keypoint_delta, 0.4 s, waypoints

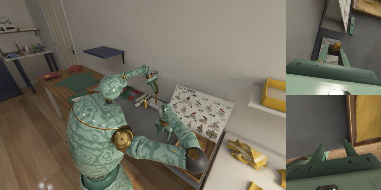R 124 687 564, 0 100 0, 75 0 -66, 59. L 116 612 1021, 46 79 -41, -65 -1 -76, 32. Base. Camera 789, -1 55 84, 100 1 0

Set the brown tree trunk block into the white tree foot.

R500500500 L500511500503499504498499497
